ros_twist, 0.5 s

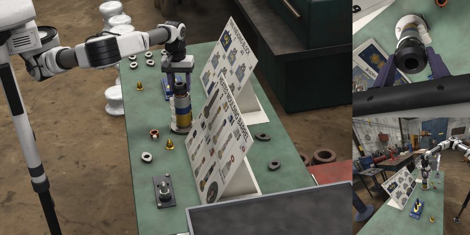R 680 -99 176, 0 0 -100, -85 53 0, 52. Base. Camera 128 -1751 1166, 25 80 -54, 93 -36 -10

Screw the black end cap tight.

twist: {linear: {x: -0.001, y: 0.000, z: 0.000}, angular: {x: 0.00, y: 0.00, z: 0.59}}
gripper: {position: 0.064}
cmd_vel: {linear: {x: 0.000, y: 0.000}, angular: {z: 0.000}}
